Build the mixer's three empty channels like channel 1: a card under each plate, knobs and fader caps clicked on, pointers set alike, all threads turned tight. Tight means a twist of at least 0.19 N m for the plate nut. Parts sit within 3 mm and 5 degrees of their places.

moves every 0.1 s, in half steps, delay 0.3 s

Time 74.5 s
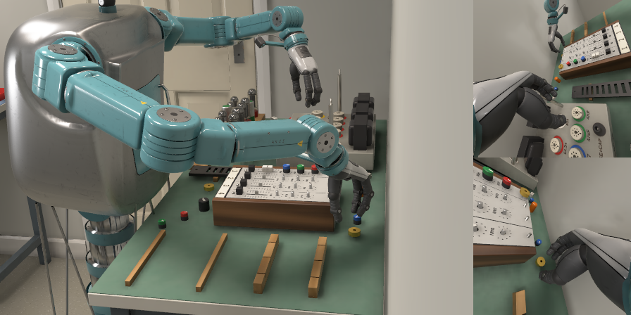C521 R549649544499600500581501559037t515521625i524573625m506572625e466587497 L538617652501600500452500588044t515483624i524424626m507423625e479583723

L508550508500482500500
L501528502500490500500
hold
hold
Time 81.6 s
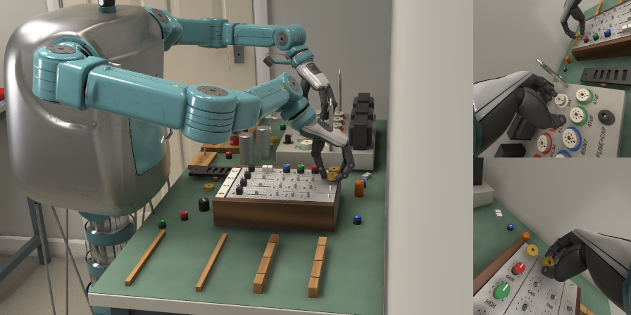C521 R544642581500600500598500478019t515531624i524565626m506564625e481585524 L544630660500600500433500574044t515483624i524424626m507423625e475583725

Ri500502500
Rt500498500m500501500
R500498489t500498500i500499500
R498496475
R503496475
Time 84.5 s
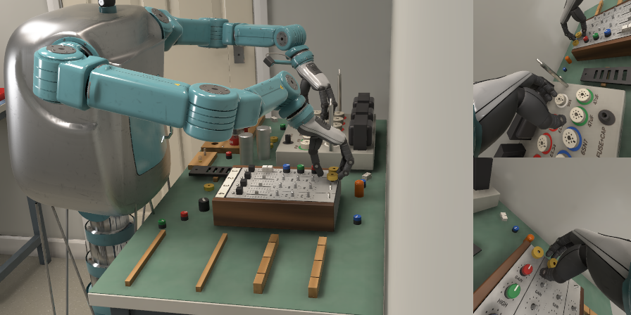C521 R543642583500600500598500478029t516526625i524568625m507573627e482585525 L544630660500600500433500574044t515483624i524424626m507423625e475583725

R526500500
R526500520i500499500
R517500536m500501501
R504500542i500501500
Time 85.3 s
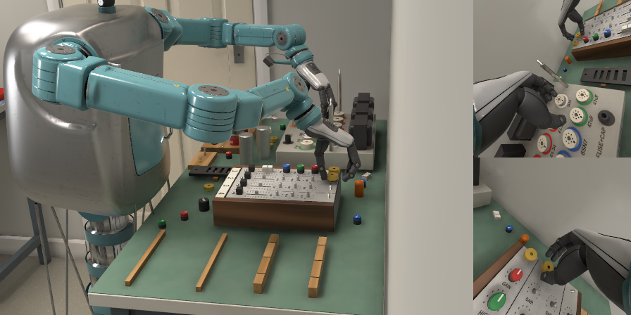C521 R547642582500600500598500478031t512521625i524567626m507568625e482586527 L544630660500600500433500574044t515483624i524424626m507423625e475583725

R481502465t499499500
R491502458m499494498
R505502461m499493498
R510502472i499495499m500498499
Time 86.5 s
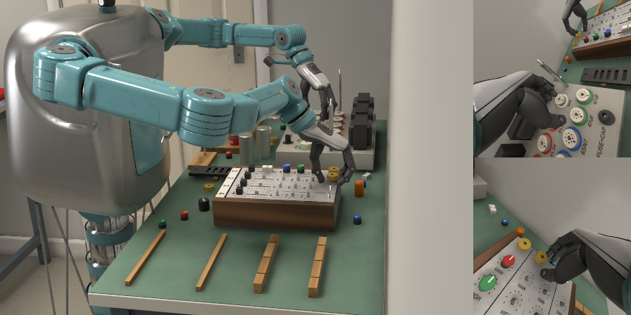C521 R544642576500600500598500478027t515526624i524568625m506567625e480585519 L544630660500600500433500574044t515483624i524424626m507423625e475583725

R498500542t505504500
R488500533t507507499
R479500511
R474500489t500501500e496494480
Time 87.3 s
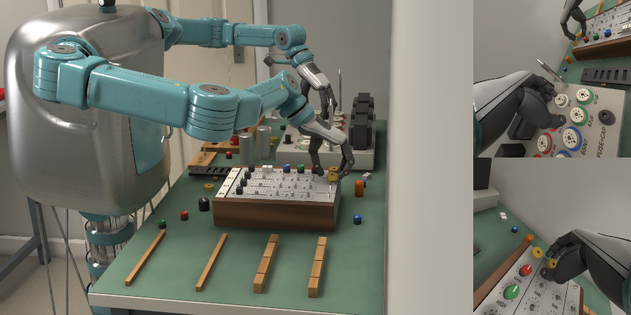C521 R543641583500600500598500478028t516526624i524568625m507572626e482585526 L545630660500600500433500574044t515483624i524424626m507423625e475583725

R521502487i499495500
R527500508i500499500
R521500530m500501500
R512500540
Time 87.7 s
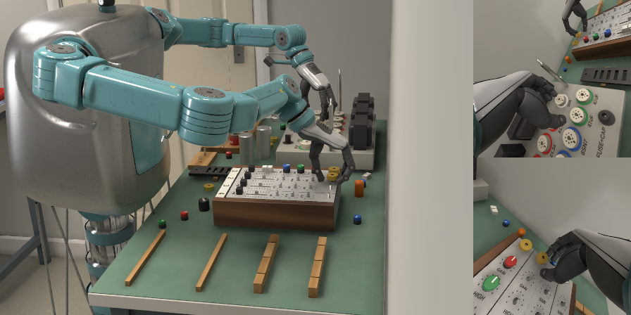C521 R544642576500600500598500478027t515526624i524568625m507567625e480585520 L544630660500600500433500574044t515483624i524424626m507423625e475583725

R500500541
R490500532t506506499
R479500511t503505499
R472500490t501501500e498496479
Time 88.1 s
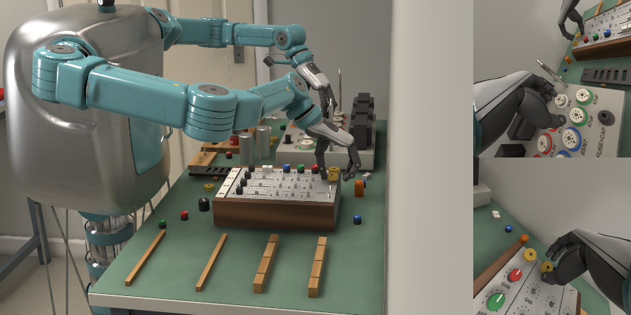C521 R547642582499600500598501478032t511521625i524567625m507568625e482585526 L544630660500600500433500574044t515483624i524424626m507423625e475583725

R477500471
R488502460t499499500m499496499
R499500461m499494499
R510502468
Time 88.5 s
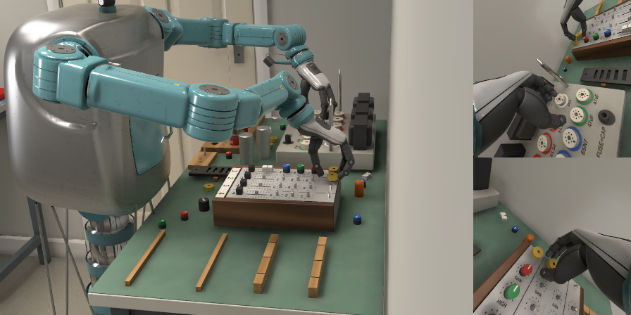C521 R543642583500600500598500478029t516526624i524567625m507573626e482585526 L544630660500600500433500574044t515483624i524424626m507423625e475583725

R521502489i498496499
R527500508i499499500m500501500
R520500528m500501500
R512500540
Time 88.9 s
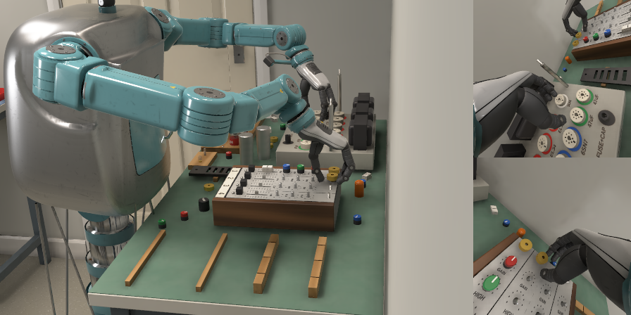C521 R544642576500600500598500478027t515526624i524568625m506567625e480585520 L544630660500600500433500574044t515483624i524424626m507423625e475583725

R500500541t504503500
R490500532t506507500
R479500511t504505500e499496498
R472500490t501501500e496494480
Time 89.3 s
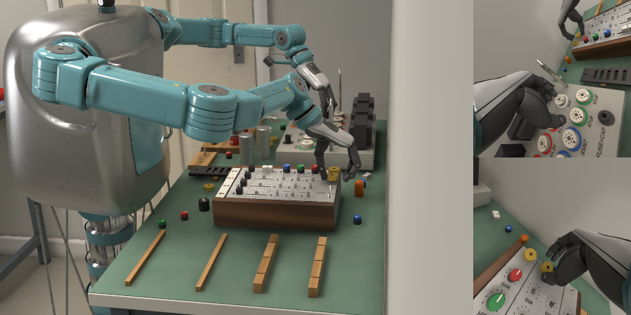C521 R547642582500600500598501478032t511520624i523568625m506568625e482585526 L544630660500600500433500574044t515483624i524424626m507423625e475583725

R477500471
R486502460t499499500
R499502461m500494499
R510502468m500496499
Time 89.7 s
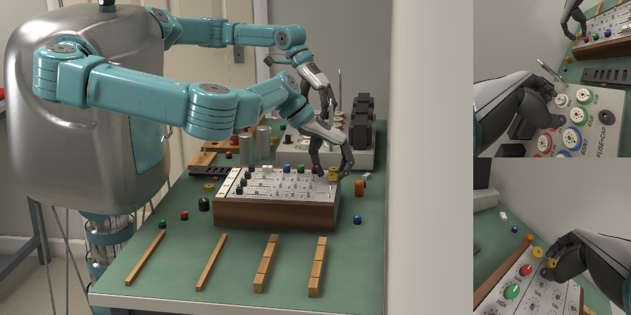C521 R543642583500600500598500478029t516527624i523568625m506573626e482585526 L544630660500600500433500574044t515483624i524424626m507423625e475583725

R521500489i500495499m500499500
R527500508i500499500
R523500529m500501500
R512500540
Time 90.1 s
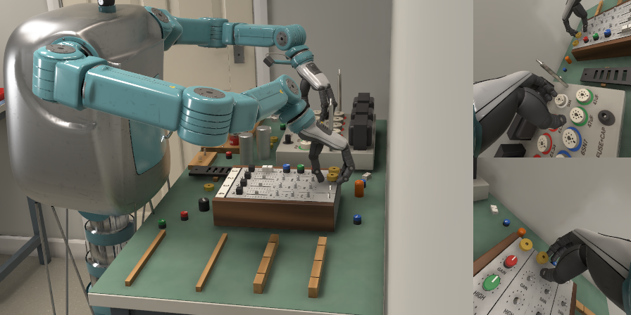C521 R544642576500600500598500478027t515526624i523568625m506567625e480585520 L544630660500600500433500574044t515483624i524424626m507423625e475583725

R498500542
R490500532t506507500
R479500511
R472500490t501501500e497496477
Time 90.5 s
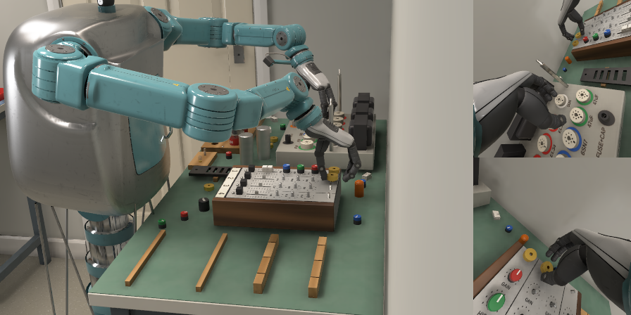C521 R547642582500600500598501478032t512521625i524568626m506568625e482585526 L544630660500600500433500574044t515483624i524424626m507423625e475583725

R479500470
R488502460t499499500
R499502461m500494499
R508502466
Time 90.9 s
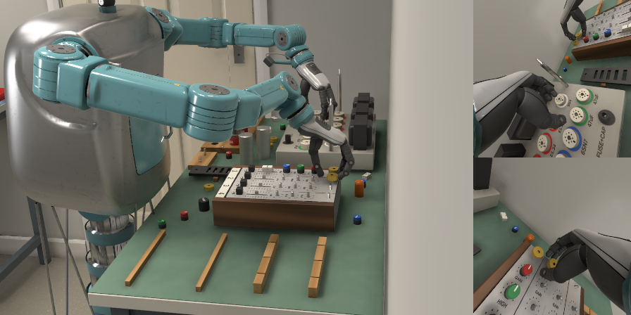C521 R543642583500600500598500478029t516526625i524568626m507573626e482585526 L544630660500600500433500574044t515483624i524424626m507423625e475583725

R509500481i499495499m500499500
Ri500499500
Rm500501500
hold
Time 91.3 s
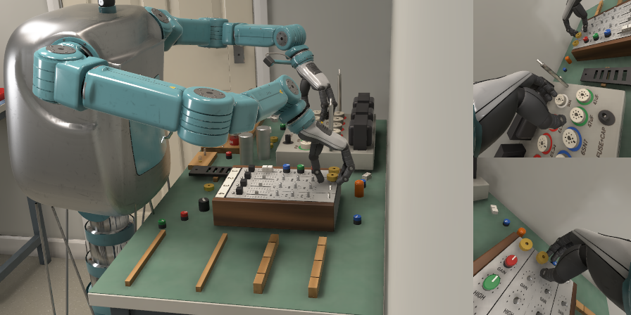C521 R543642576500600500598500478027t515526625i524568626m507567625e480585520 L544630660500600500433500574044t515483624i524424626m507423625e475583725

R502500499
R511500506
R520500518
R519500531
R512500538
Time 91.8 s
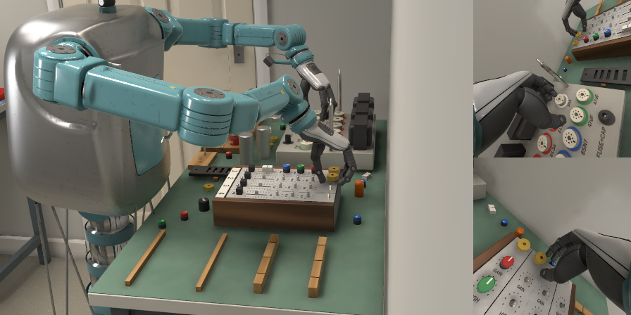C521 R544642576500600500598500478027t515526625i524568626m507568625e480585519 L544630660500600500433500574044t515483624i524424626m507423625e475583725

R500500541t504503500
R490500532t506506499
R479500511e499498498
R472500490t501501500e495494478
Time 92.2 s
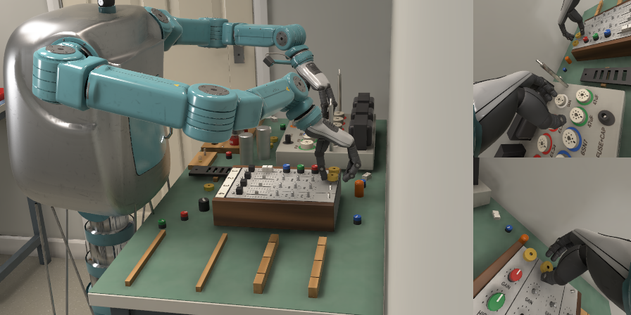C521 R547642582500600500598501478032t511521625i524568626m507568625e482585526 L544630660500600500433500574044t515483624i524424626m507423625e475583725

R477500471
R488502460t499499500
R499502461m499493498
R510502468i499496499
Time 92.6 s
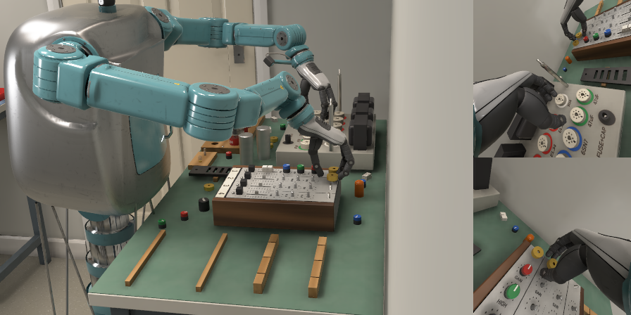C521 R543642583500600500598500478029t516526624i524568626m507573627e482585526 L544630660500600500433500574044t515483624i524424626m507423625e475583725

R521500487i499495499m500499500
R527500508i500498499
R521500530i500500499
R512500540i500501500m500501500
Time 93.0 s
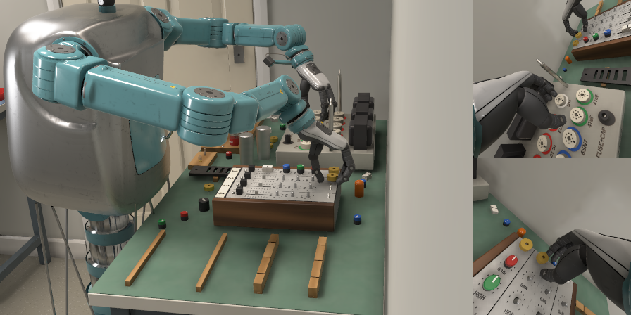C521 R544642576500600500598500478027t515525624i524568626m506567625e480585520 L544630660500600500433500574044t515483624i524424626m507423625e475583725

R500500541t504503500
R490500532t506507500
R479500511e501496497
R472500490t501501500
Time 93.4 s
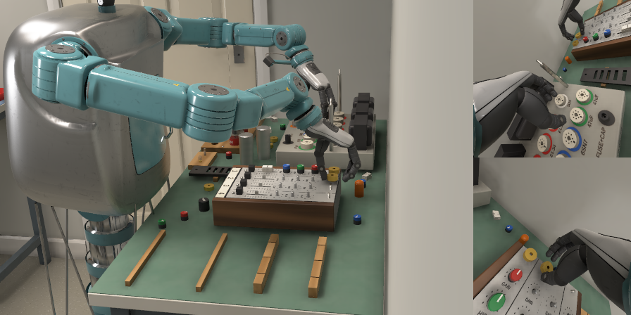C521 R547642582500600500598501478032t511520625i524568625m507568625e482585526 L544630660500600500433500574044t515483624i524424626m507423625e475583725

R477500471
R486502460t499499500
R498502460m499494499
R510502468i499496499
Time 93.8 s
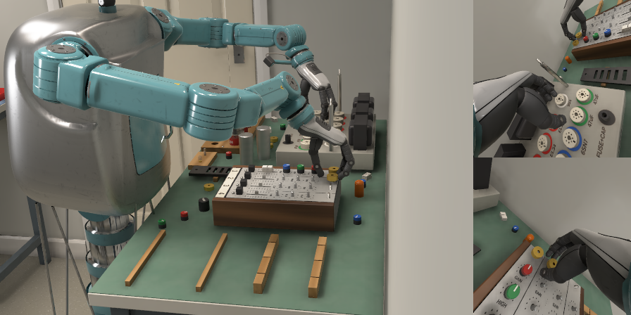C521 R543642583500600500598500478029t516527624i524568625m507572626e482585526 L545630660500600500433500574044t515483624i524424626m507423625e475583725

R521502489i499495499m500499500
R527500508i500498500
R520500528i500500501
R512500540i500501500
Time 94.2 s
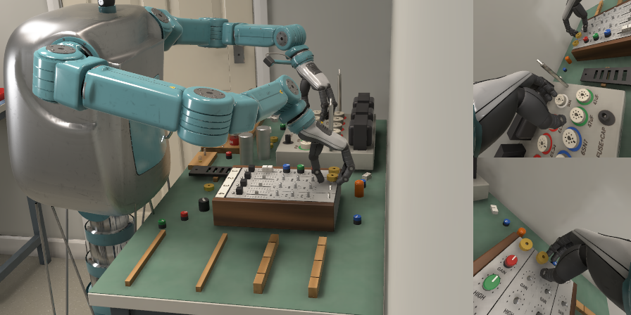C521 R544642576500600500598500478027t515526624i524568625m506567625e480585520 L544630660500600500433500574044t515483624i524424626m507423625e475583725

R500500541t504503500
R490500532t506506500e506496519
R479500511
R472500490t501501500
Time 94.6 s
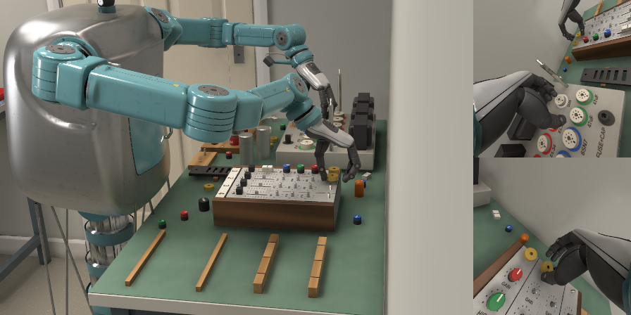C521 R547642582500600500598501478032t511521625i524568625m506567625e482585526 L544630660500600500433500574044t515483624i524424626m507423625e475583725

R477500471
R486502460t499499500
R499502461m499494498
R510502468i499495500
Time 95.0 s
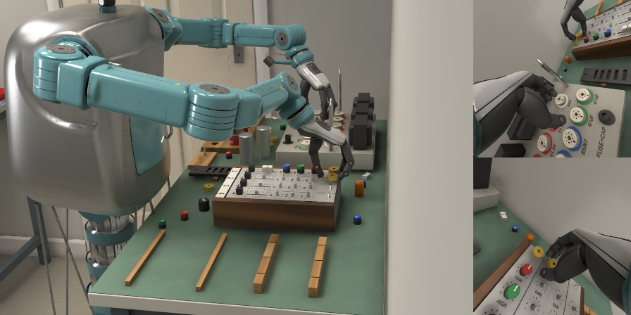C521 R543642583500600500598500478029t516526625i524568625m507573627e482585526 L545630660500600500433500574044t515483624i524424626m507423625e475583725

R521502489i499495500m500499500
R527500508i500498500
R522500528
R512500540i500501500m500501500
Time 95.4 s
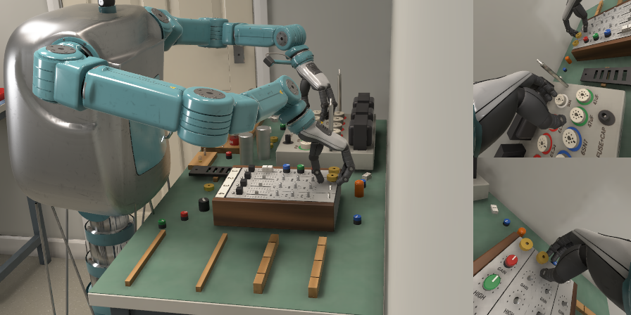C521 R544642576500600500598500478027t515526625i524568625m506567625e480585520 L544630660500600500433500574044t515483624i524424626m507423625e475583725

R498500542t504503500i500501500e510496535
R488500533t506507499
R479500511t503504499
R472500490t501501500
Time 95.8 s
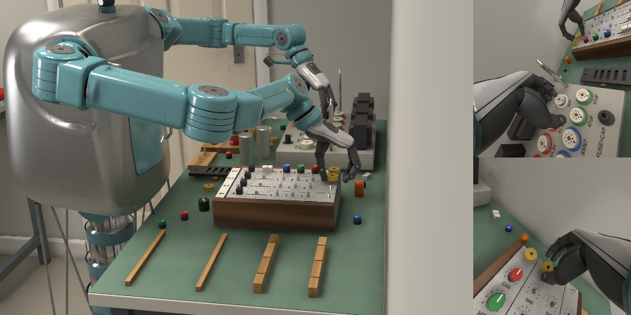C521 R547643582499600500598501478032t511521625i524567625m506568625e482586526 L544630660500600500433500574044t515483624i524424626m507423625e475583725

R479500470t500499500
R488502460m500496499
R499502461m500493499
R508502466i499496499m500496499
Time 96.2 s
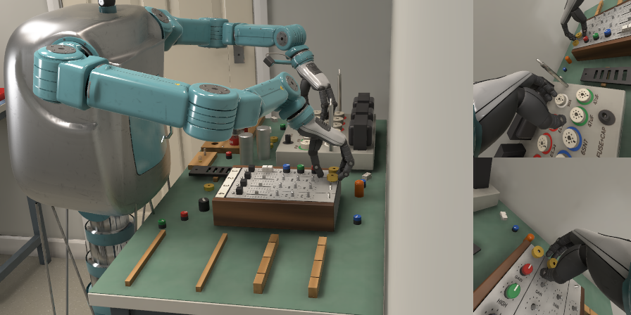C521 R543642583500600500598500478029t516526624i524568625m507573626e482585526 L545630660500600500433500574044t515483624i524424626m507423625e475583725

R509500481i499495499m500499500
Ri500498500m500501500
hold
Ri500501500
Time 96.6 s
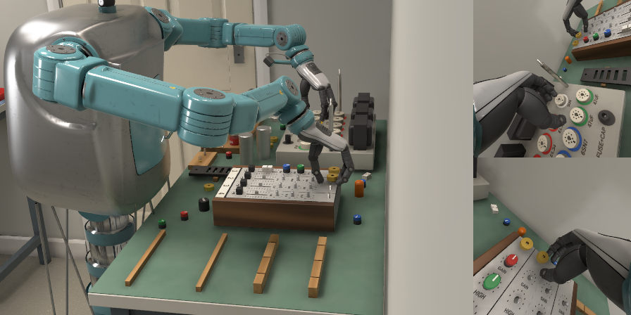C521 R543643576500600500598500478027t516526624i524568625m507567625e480585520 L544630660500600500433500574044t515483624i524424626m507423625e475583725

R503500501
R512500508
R522498517
R520498528
R512498538
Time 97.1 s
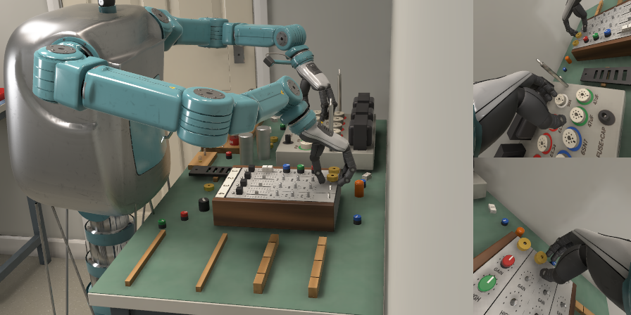C521 R544642576500600500598500478027t516526624i524568625m507568625e480585519 L544630660500600500433500574044t515483624i524424626m507423625e475583725

R500500541t504504500e509496533
R490500532t505507500
R479500511
R472500490t500501500
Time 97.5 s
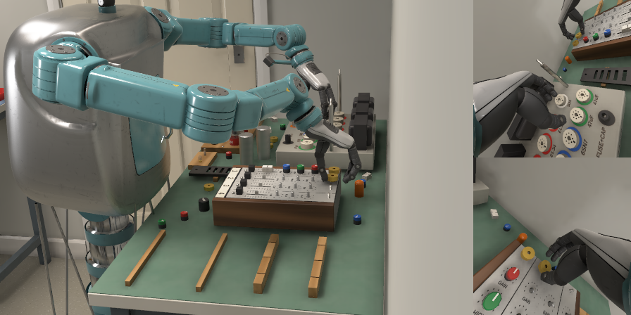C521 R547642581499600500598501478033t511520625i524568625m507568625e482585526 L544630659500600500433500574044t515483624i524424626m507423625e475583725

R477500471
R486502460
R499502461m499494498
R510502468i499496500
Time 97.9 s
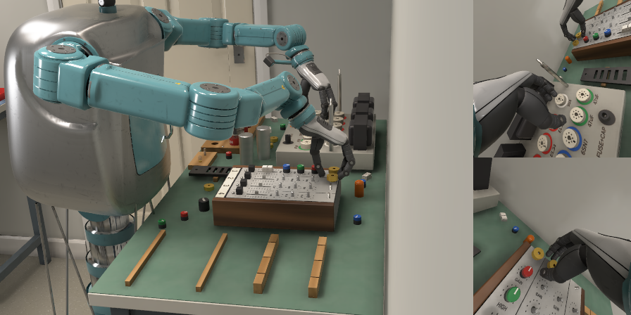C521 R544642584500600500598500478028t516527625i524568625m507571626e482585526 L544630660500600500433500574044t515483624i524424626m507423625e475583725

R521502489i499495500m500499500
R527500508i500498500
R520500528m500501501
R512500540i500501500e512494540
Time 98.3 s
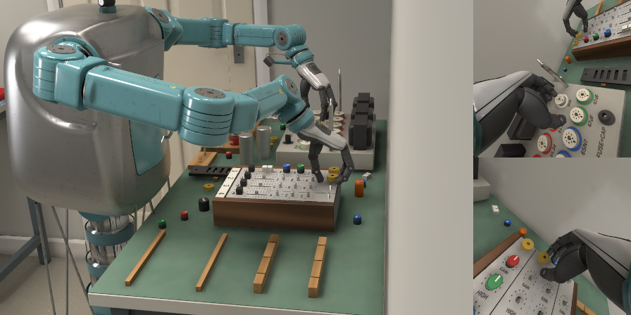C521 R543642577500600500598500478027t515526625i524569625m506567625e480585520 L544630660500600500433500574044t515483624i524424626m507423625e475583725

R501500543i500501500
R490498534t506506499
R478500509
R472500490t501501500
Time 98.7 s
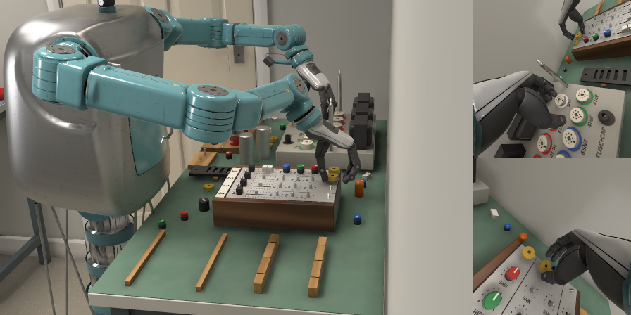C521 R547643581499600500598501478032t510521625i524567626m506568626e482585526 L544630659500600500433500574044t515483624i524424626m507423625e475583725

R477502471
R486502460m500496499
R499502461t499499500m500494498
R510502468i499496499
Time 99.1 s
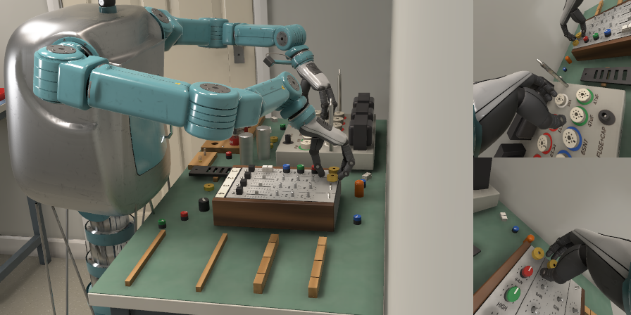C521 R544642584500600500598500478028t516527624i524568626m507571627e482585526 L544630660500600500433500574044t515483624i524424626m507423625e475583725

R521500489i499495499
R527500508i500498500m500501500
R522500528
R512500538i500501500
